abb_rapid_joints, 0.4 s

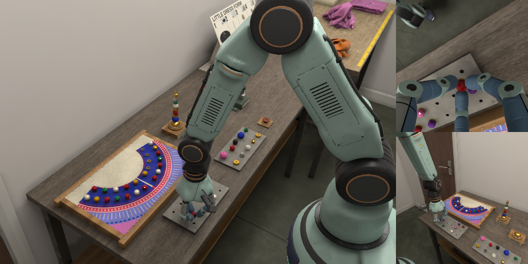R joints 3 24 131 1 18 -12, 336 -22 851, -1 0 -100, 99 14 -1, 12, tips 0 -15 145, 12 6 144, -12 6 144. Torso joints 278. Base. Camera 244 612 1646, 11 -77 -62, -98 -18 5
MoveAbsJ [3.3,24.1,131.4,0.6,17.6,-12.1], vmax, fine, tool0;
g_MoveTo 11.7;
Set_thumb [0.0,-14.6,144.7];
Set_index [11.9,6.4,144.2];
Set_middle [-11.9,6.4,144.3];
Set_torso [278.3];
Set_base [0.0,0.0,0.0];

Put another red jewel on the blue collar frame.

MoveAbsJ [9.9,25.1,119.7,2.3,28.4,-15.9], vmax, fine, tool0;
g_MoveTo 0.0;
Set_thumb [0.0,-11.1,143.7];
Set_index [7.9,4.4,142.2];
Set_middle [-7.9,4.4,142.3];
Set_base [0.1,-0.1,0.0];
